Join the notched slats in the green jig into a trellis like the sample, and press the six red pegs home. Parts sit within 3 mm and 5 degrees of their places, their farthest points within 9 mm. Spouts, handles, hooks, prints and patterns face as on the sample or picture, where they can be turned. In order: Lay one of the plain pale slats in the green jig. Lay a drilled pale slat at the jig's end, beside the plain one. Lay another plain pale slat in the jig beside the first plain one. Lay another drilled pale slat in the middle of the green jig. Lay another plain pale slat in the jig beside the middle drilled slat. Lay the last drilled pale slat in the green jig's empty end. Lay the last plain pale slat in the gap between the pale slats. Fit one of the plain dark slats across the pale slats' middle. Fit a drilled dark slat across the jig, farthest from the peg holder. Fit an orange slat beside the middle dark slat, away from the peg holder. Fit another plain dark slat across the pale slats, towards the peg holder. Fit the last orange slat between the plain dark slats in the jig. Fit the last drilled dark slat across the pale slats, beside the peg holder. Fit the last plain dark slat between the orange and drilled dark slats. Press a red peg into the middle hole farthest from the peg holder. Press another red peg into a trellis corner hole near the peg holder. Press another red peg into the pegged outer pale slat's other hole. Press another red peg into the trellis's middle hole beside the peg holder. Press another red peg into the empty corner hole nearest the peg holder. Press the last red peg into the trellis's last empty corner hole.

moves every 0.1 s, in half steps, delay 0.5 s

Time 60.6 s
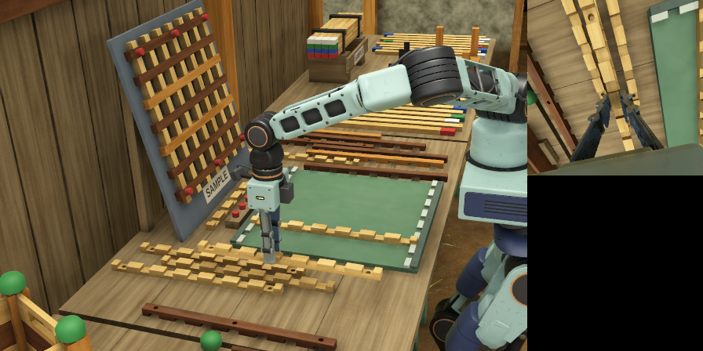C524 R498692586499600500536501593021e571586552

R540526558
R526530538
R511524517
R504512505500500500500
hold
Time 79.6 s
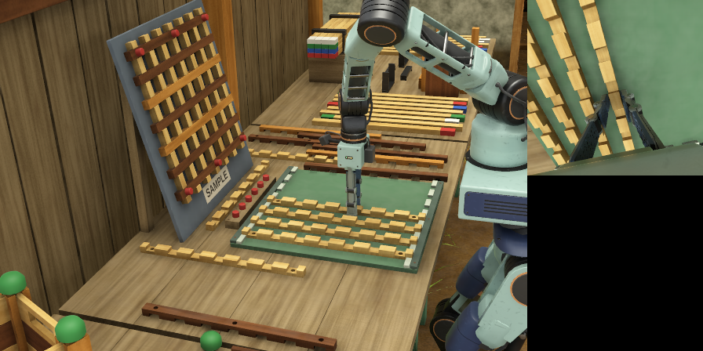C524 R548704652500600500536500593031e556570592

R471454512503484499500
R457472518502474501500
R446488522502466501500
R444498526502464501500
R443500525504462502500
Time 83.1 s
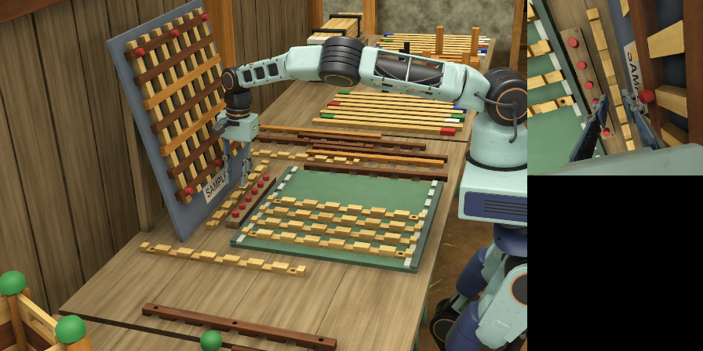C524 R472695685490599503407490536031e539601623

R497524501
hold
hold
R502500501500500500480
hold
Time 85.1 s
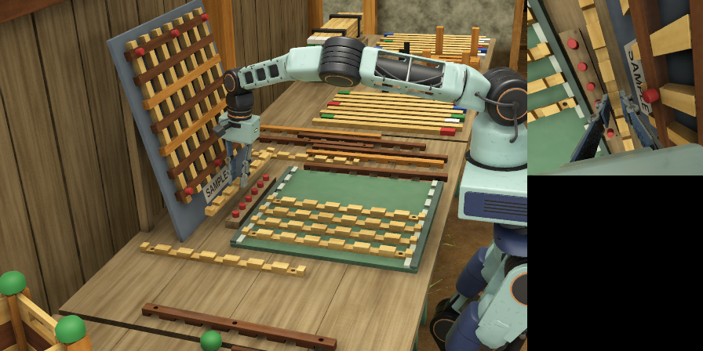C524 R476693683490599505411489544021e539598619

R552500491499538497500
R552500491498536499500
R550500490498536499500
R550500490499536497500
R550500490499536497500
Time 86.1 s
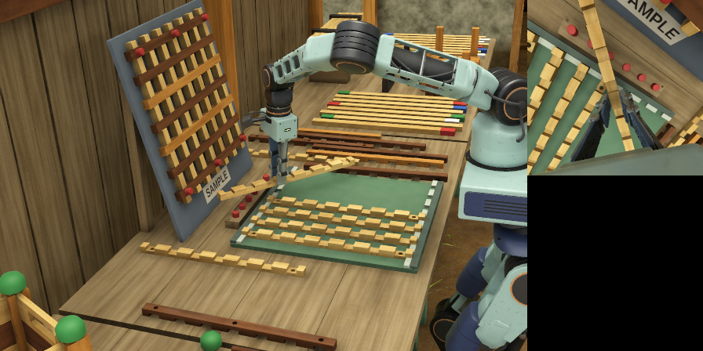C524 R502692678495600507458492590021e543588603

R548500489499534497500
R552500491498536499500
R552502491498536499500
R552506491499536497500
R555514490499534497500
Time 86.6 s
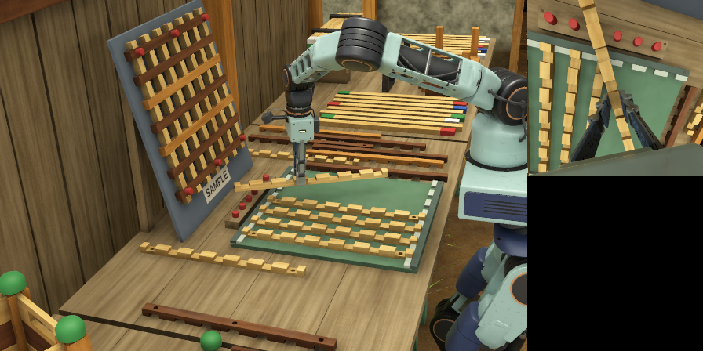C524 R517692675498600507495493600021e546585596

R557520489498528499500
R547526492498516499500
R530528495499506497500
R514518498
R505506498
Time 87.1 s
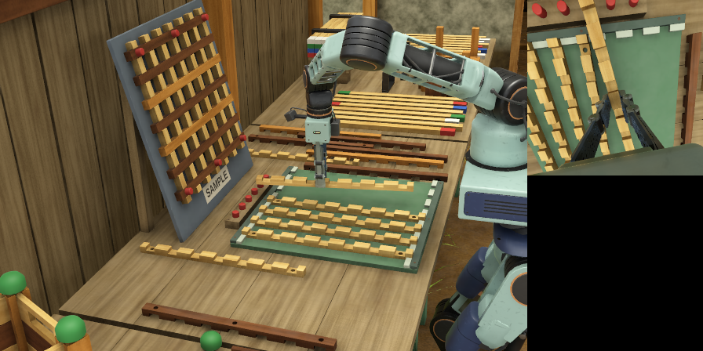C524 R532694673501600506528494596021e547584592

hold
hold
R499502502
R499508502
R499514502
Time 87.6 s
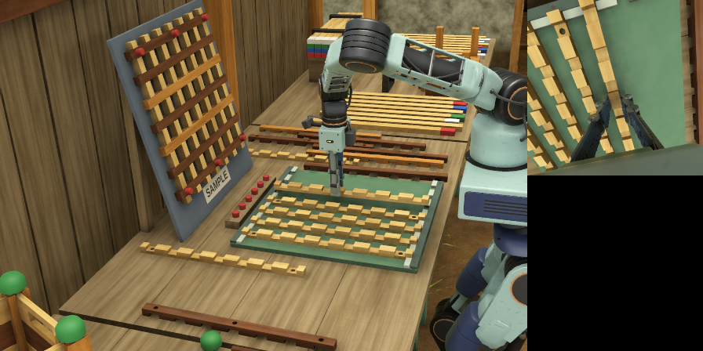C524 R540699671502600505536494593021e547585592

R499516502
R500512500
R502508496
R501508498
R500508500
R500506500
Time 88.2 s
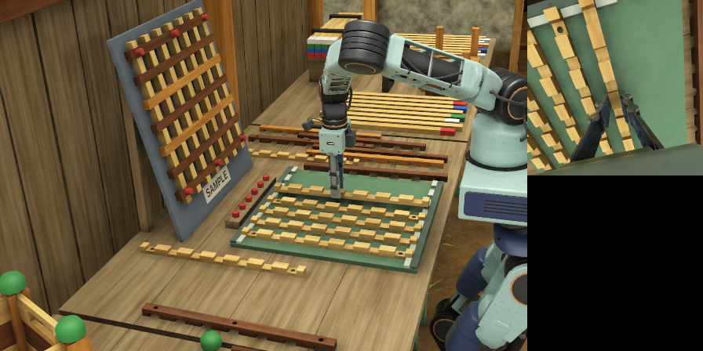C524 R539701672502600505536494593021e546586593

hold
hold
R500506500500500500513
hold
hold
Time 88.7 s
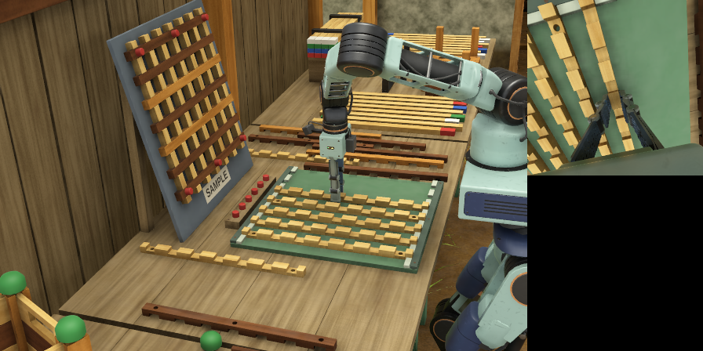C524 R540703672502600505536494593021e545587594

hold
R499492497
R499474497
R496458495
R489448490
R473452477
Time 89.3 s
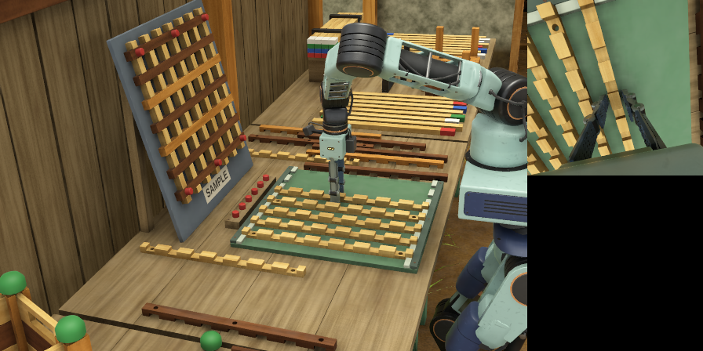C524 R540704672502600505536495593034e545587594

R454470463498500499500
R437488452
R427498445
R422500438
R419500439497500501500
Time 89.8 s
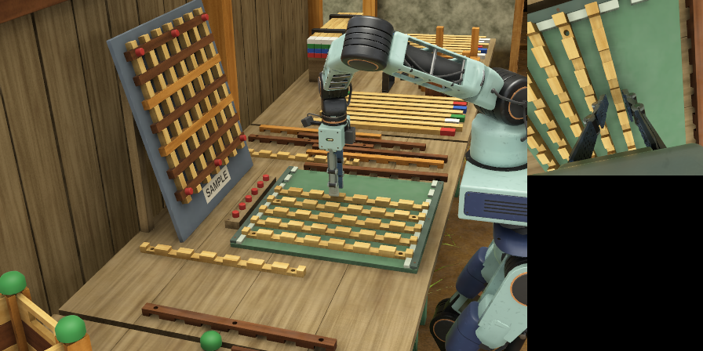C524 R538694670501600505536495593034e550581589

R417500438e502524474
R419502439e500526478
R418500436498500504500e498524481
R419500439
R418500440496500503500
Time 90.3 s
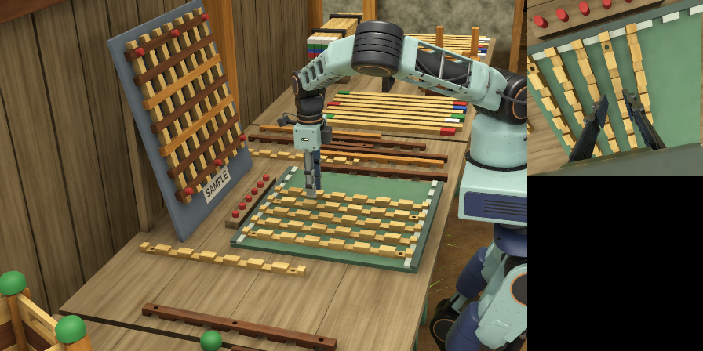C524 R518691655502600504536495593034e551585579

R417500438
R417500438
R417500438
R417500438498500504500
R419500439
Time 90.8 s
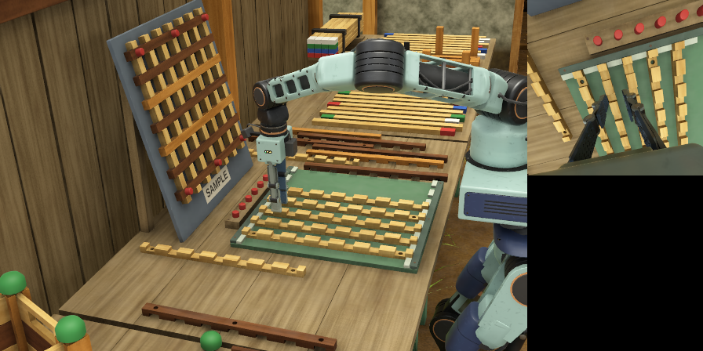C524 R496692638501600503536497593034e550593575

R422502442496500503500
R423508445
R438514455
R457518469
R477514484
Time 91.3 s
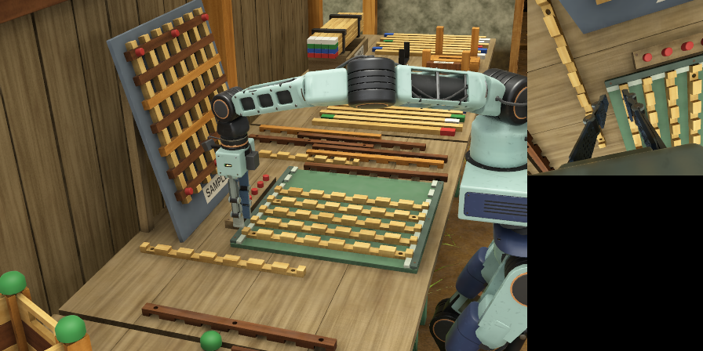C524 R473691620501600501536498593034e546601578

R489508495
hold
hold
hold
R498514499
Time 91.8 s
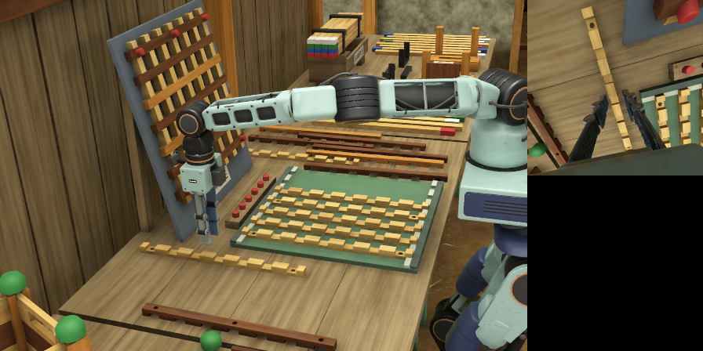C524 R457695608501600500536499593034e541612586

R498530499
R499540502
R500540500
R498536499
R498530499e498506508
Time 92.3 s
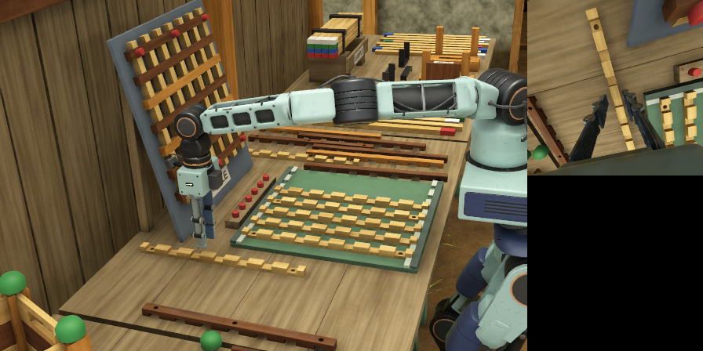C524 R456695608500600500536500593034e541612587

R500516500
hold
hold
R500498500500500500477
hold
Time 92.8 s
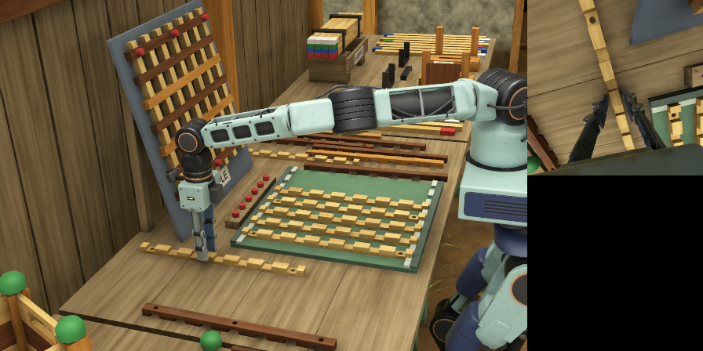C524 R456706608500600500536500593034e540617588

hold
hold
hold
hold
R500498500
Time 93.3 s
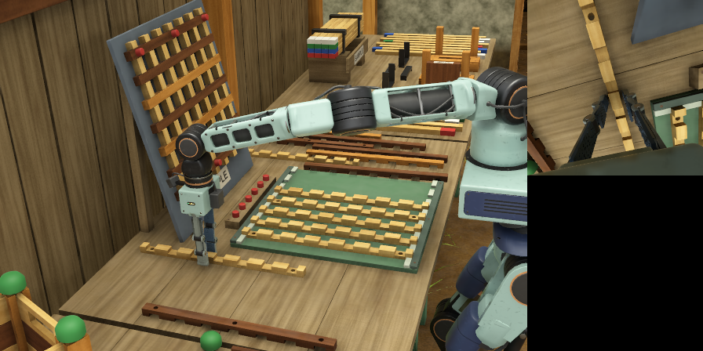C524 R456707608500600500536500593029e540617588

R500482500
R500460500
R508444497
R519440494
R540454482
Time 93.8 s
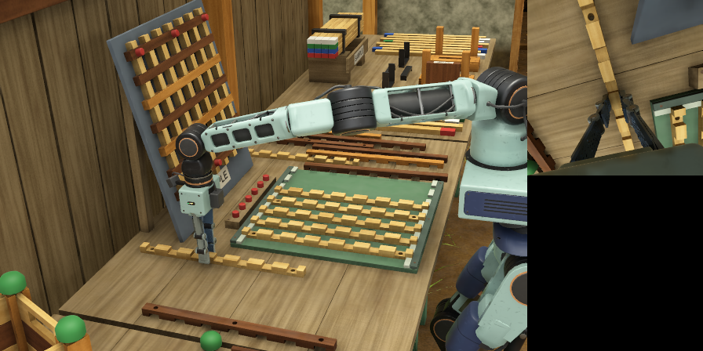C524 R456707608500600500536500593021e540617588

R565476475
R585490469
R599496469
R607500478
R612500492
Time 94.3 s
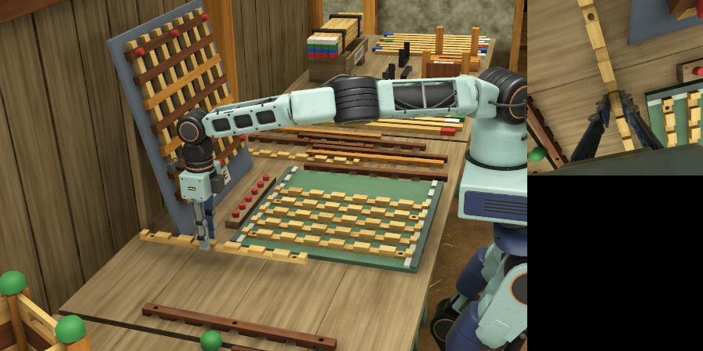C524 R459694607499600500536501593021e543606581

R607500510
R603500528
R596500549e530454502
R585500566e514460516
R571500581e498470526
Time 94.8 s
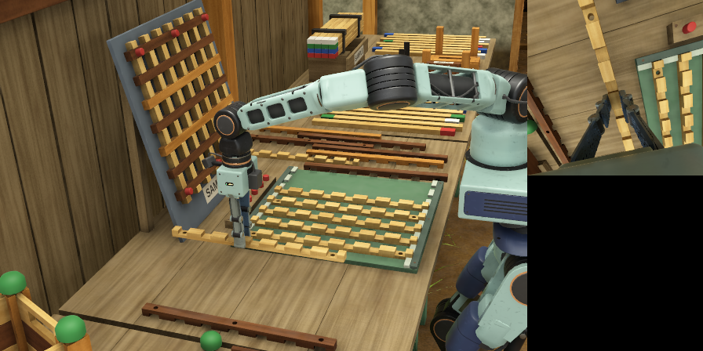C524 R484693600499600500536501593021e560591561

R559500591e485478535
R549500597e476484544
R546498600500500500500e469488552
R545500601
R544500603
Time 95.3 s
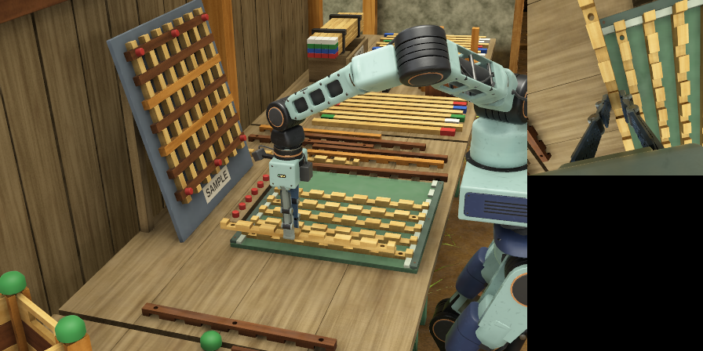C524 R510693612499600500536500593021e567579561

R542500602
R541500600
R542500598
R543500601
R543498601
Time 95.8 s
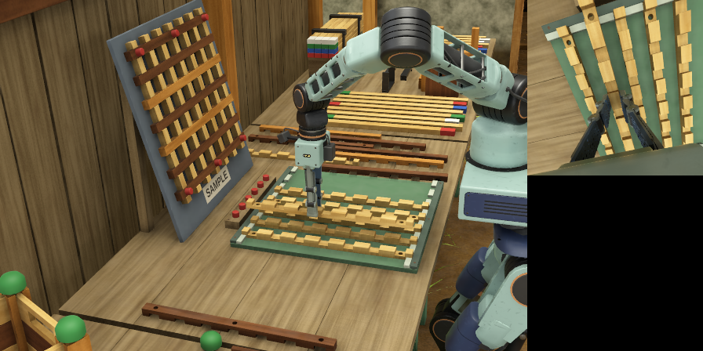C524 R524693638499600500536501593021e559575576

R543498601
R542500598
R542504598
R538512593
R534520583
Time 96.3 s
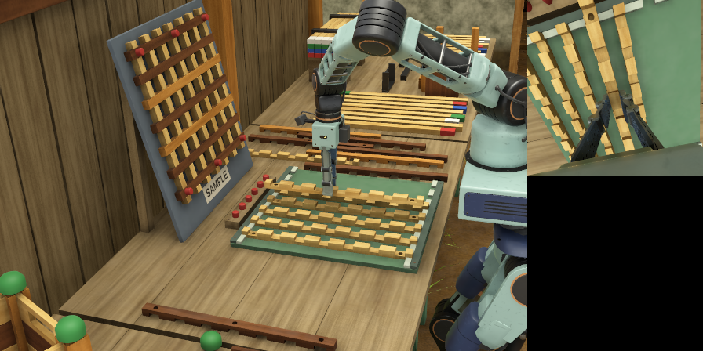C524 R536693666499600500536501593021e551575596

R525528560
R514528534
R506518514
hold
hold
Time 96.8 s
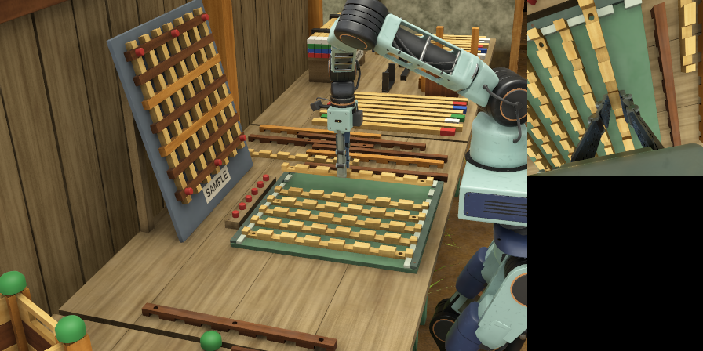C524 R547695693500600500536500593021e547580620

hold
R501504503
R500508504
R500512504
R499512502
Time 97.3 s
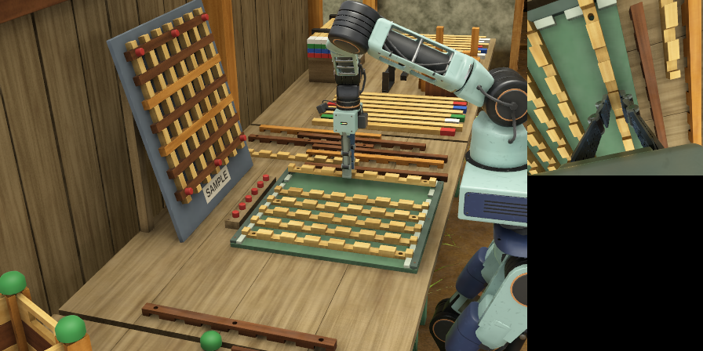C524 R550699699500600500536500593021e546583625

R499512497
R500508496
R501506498
R500506500
R500506500
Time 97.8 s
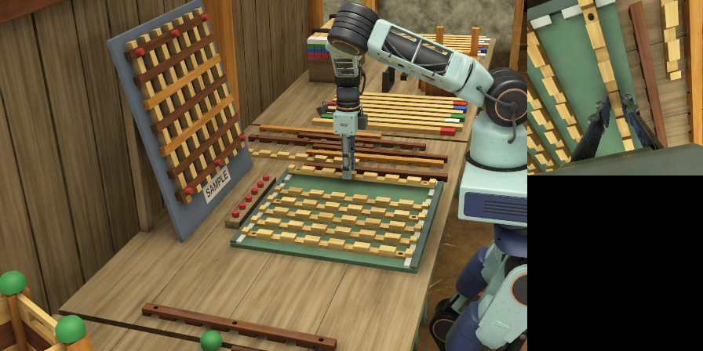C524 R550701700500600500536500593021e545585626

hold
hold
R500502500499500502510
hold
hold
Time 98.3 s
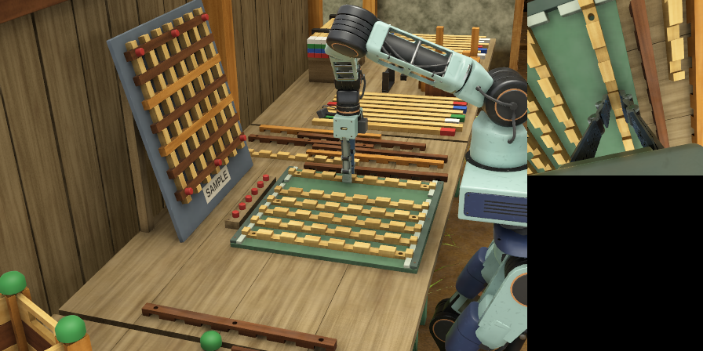C524 R550704700500600500536500593021e545586626

hold
R500490500
R500474500
R502454496
R505438494
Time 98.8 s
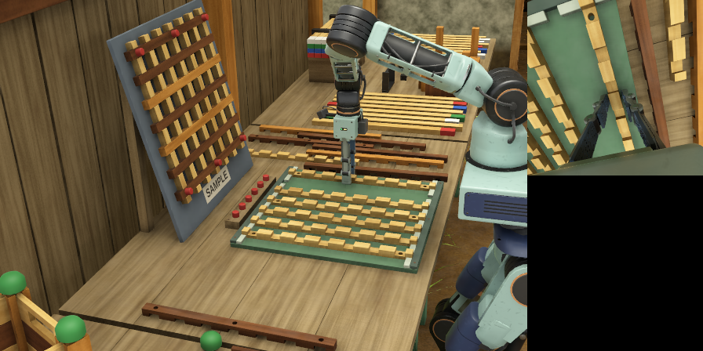C524 R550704700499600500536500593031e545585627

R514428485
R529428470
R543430455
R553436444e536448442
R557442441
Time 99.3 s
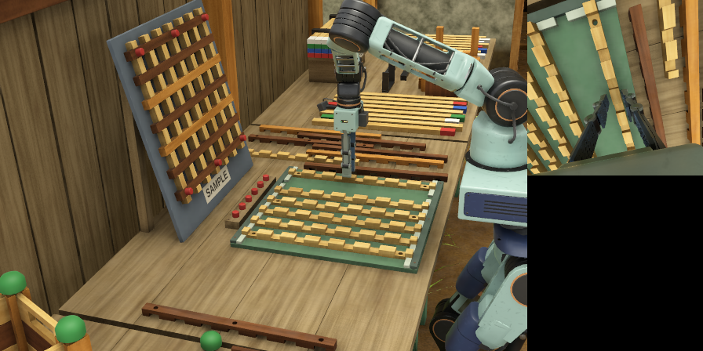C524 R551694699499600500536500593031e547580624

R558442440
R558442440
R559440438e553462431
R557442441e548474428
R553446444e545484429
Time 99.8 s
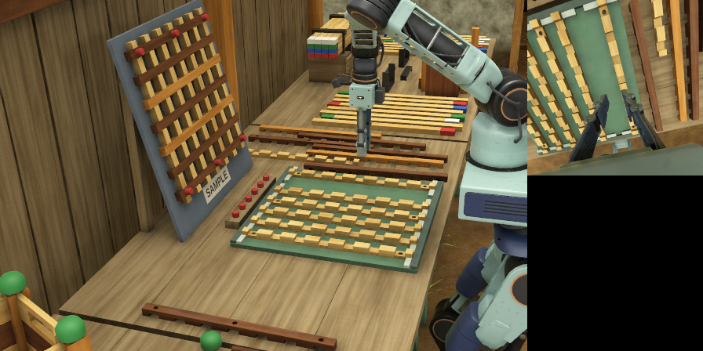C524 R563676687499600501536500593031e557564609

R544454453e534494439
R533466465
R519480480
R508492493
hold
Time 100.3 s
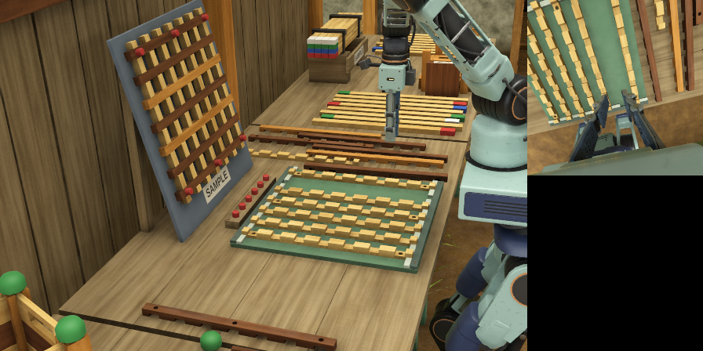C524 R578660671498600501536500593031e572554590

hold
hold
hold
R497496501
R493490501501498503500e513492496
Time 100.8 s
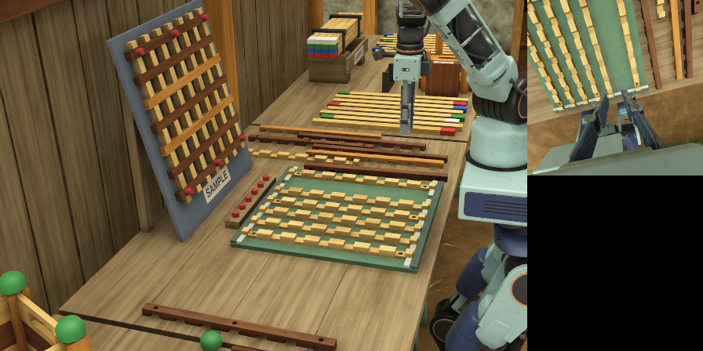C524 R583655665499600500536500593031e576554583

R488482501502496505500e527484496
R483476503501496507500e538476497
R480470503500496509500e545472500
R479466503502494510500e556468504
R478462504501494512500e563462508
R479462505498494513500e570462518
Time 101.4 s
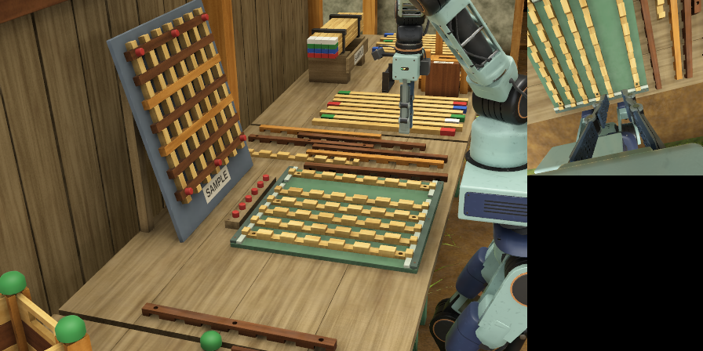C524 R582653666498600501535500594031e578553583

R478462507495494513500e576460527
R481464511495494513500e576462536
R484470514495496511500e577464548
R486476515493496510500e575468560
R487484520489496508500e570472574
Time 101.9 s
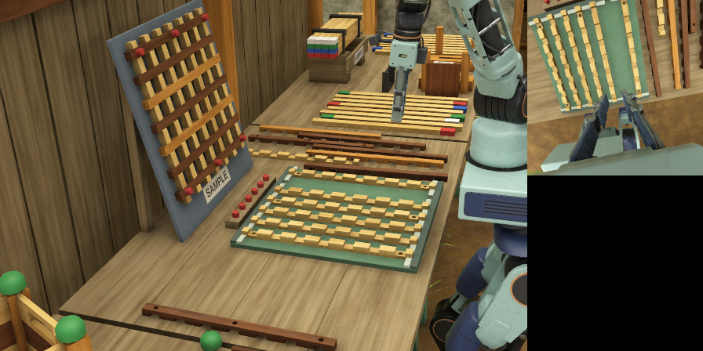C524 R576644666489599501530503595031e594544584

R490496524488498505500e558478584
R489508530489500503500e545486588
R484516539491502500500e532492592
R480520548495504497500e515500589
R475524554499506497500e504504585
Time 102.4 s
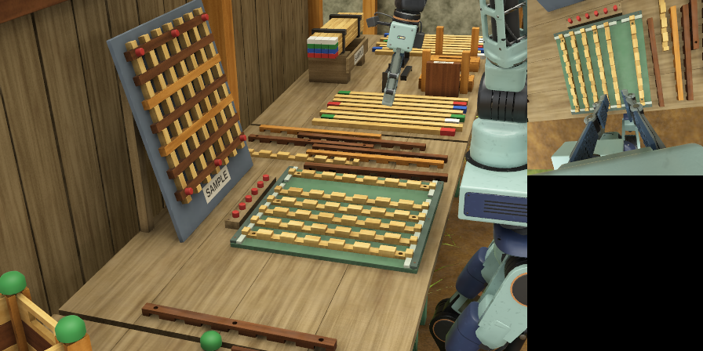C524 R572635670478597494525511596031e615534599

R471532557500506496500e490508580
R469538556504506493500e478514574
R469544552505506491500e469516565
R471546548505506489500e461518559
R472550546506506488500e456522552
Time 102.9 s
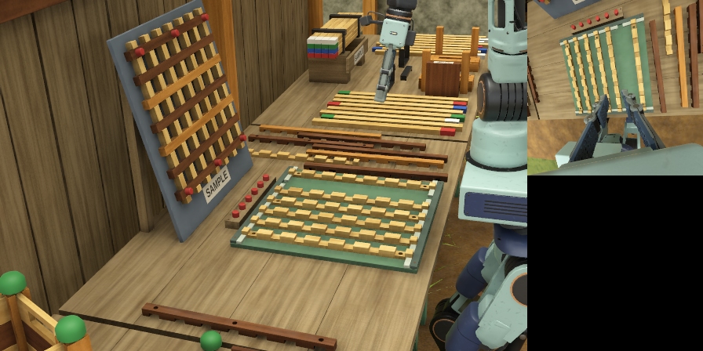C524 R567639681477596486526520595031e622533624

R474550543508504488500e453522543
R476548537508502488500e453522535
R477542531510502489500e453522526
R479540528510502489500e457520518
R484534523509502491500e461518516
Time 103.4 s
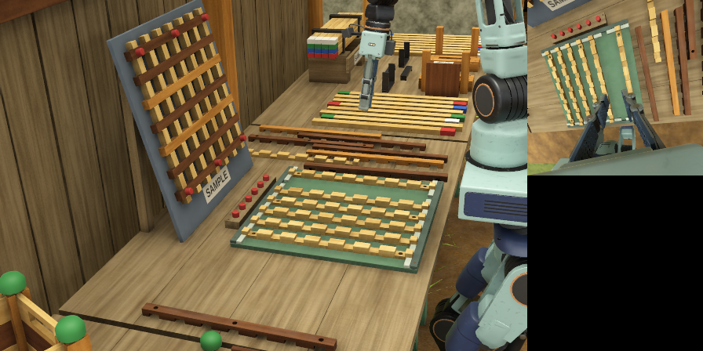C524 R559650695485598489533515593031e613538643

R487528520508500493500e466516510
R490520515505500494500
R493512510505500496500
R495508504
hold
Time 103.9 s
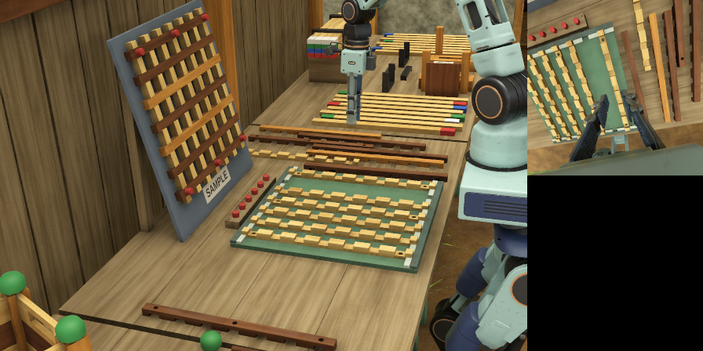C524 R553663704496600496536505593031e600544650

R500500500
hold
hold
R488510514
R476520530
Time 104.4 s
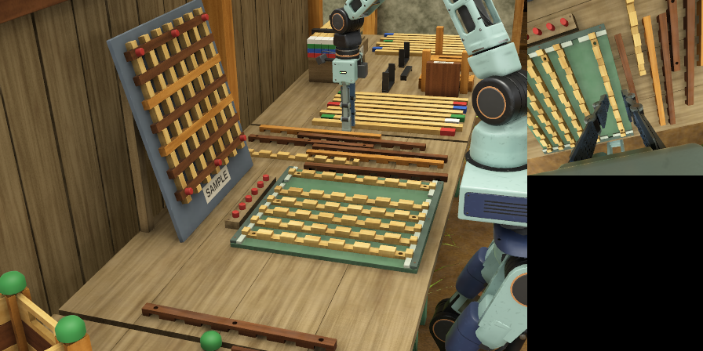C524 R551667707500600500536500593031e596546652

R458534551
R449544566
R441550576
R437550580
R436548582
R438548578
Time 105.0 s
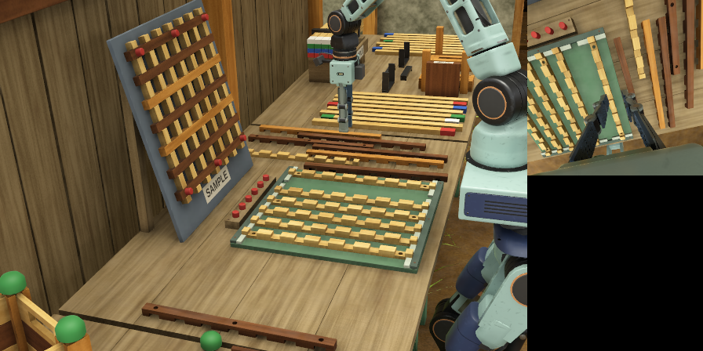C524 R547670712500600500536500593031e591551658

R439552576
R444552570
R458544552
R473532536
R486516518
